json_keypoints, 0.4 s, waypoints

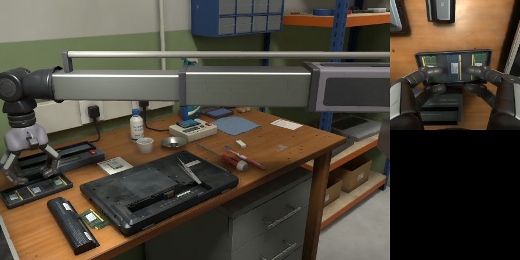R 1044 48 39, 0 0 -100, 70 71 0, 35, tips 18 -26 130, 18 25 130, -18 25 130, -18 -25 131. Camera 554 769 463, 10 -93 -36, -99 -10 -1
{"arm": {"points": [1044.2, 47.2, 159.0, 1025.1, 28.1, 39.0, 1063.4, 67.0, 39.1], "thumb": [18.4, -25.9, 130.0], "index": [18.4, 24.7, 130.1], "middle": [-18.4, 24.9, 130.2], "ring": [-18.4, -25.4, 130.7]}}

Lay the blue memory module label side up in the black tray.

{"arm": {"points": [1044.8, 47.1, 207.0, 1024.8, 27.9, 87.1, 1063.5, 67.1, 87.0], "thumb": [18.4, -25.9, 131.0], "index": [18.4, 24.7, 129.9], "middle": [-18.4, 25.5, 131.1], "ring": [-18.4, -25.0, 130.5]}}
